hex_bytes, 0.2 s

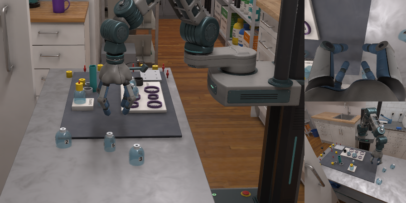R -113 642 1525, 0 100 0, -60 0 -80, 62, tips 0 -41 157, 40 0 157, 0 40 158, -40 0 158. Camera 743, 1 38 93, 100 -2 0

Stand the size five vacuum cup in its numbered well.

9249FF8388008008009D2800800800800800800800800800800800800
